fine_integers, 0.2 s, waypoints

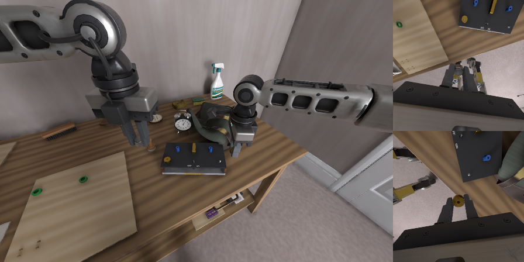R 453 -83 964, 0 0 -100, 100 6 0, 26. L 346 167 1087, 0 0 -100, 0 -100 0, 20. Base. Head 6 40. Camera 125 9 1313, 76 8 -64, 10 -99 0
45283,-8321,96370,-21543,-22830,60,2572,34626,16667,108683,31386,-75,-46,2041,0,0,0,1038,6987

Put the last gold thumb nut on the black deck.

46760,-7162,94670,-18081,-25736,-38,5,34625,16670,108678,31387,-79,-43,14,-22,-1,0,1037,6987
